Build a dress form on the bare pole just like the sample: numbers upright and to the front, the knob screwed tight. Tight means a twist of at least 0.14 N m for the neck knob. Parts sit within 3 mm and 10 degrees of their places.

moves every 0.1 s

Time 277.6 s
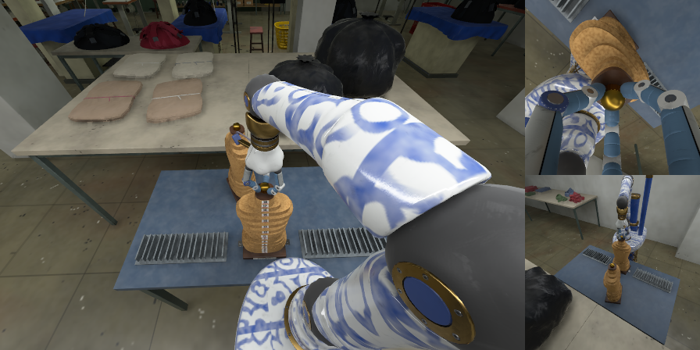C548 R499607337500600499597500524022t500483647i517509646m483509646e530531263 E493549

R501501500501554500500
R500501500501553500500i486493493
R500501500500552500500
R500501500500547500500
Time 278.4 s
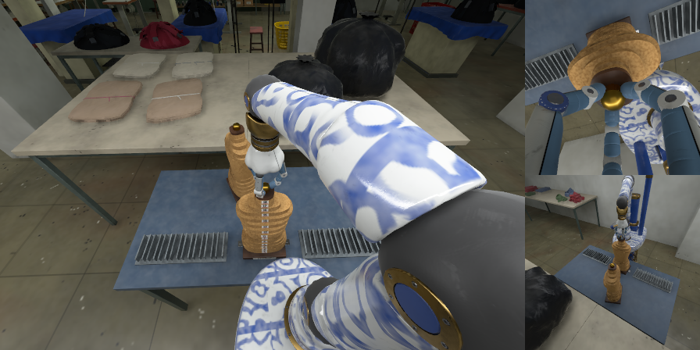C548 R499607337500600500568500426022t500483647i517509646m483509646e529531262 E493549

hold
R500500500
hold
R500500500
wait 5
R500500500500496500500t500510495i490494495m510492494
R500501500500489500500t500503499i497498499m503498499
R500501499500472500500t500499500i501500500m500501500
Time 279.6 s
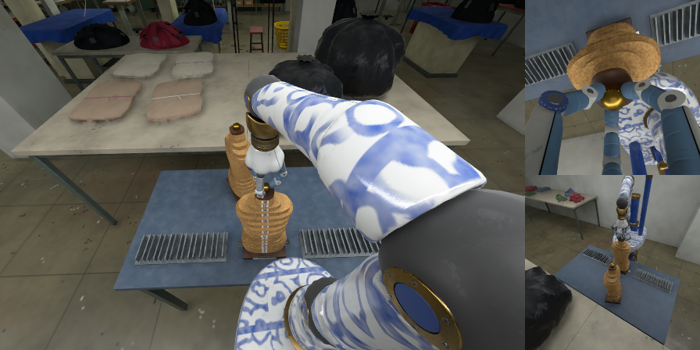C548 R499607337500600500573500432023t500483647i517510646m482509646e529531262 E493549

R500501499500454500500t500499500i501500500m500501500
R500501500500446500500t500498500i502501500m499501500
R501500500500445500500t500498500i502501500m498501500
R501500500500446500500t500493499i506503500m494504500
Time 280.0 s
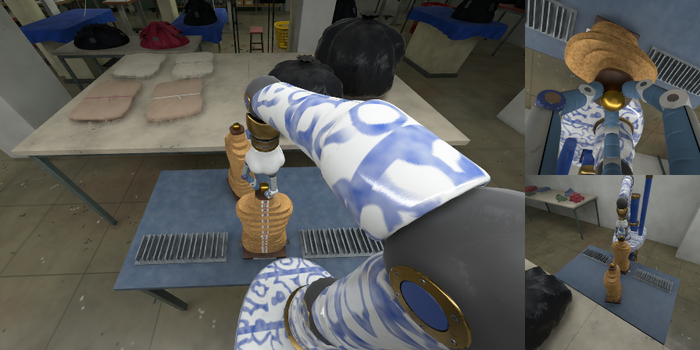C548 R499608336500600500600500501027t500479647i519511646m480510647e530531262 E493549

R500500500500446500500t500493499i504503500m494504500
R500500500500445500500m497502500
R501499500500446500500
R500499500500446500500m501500500
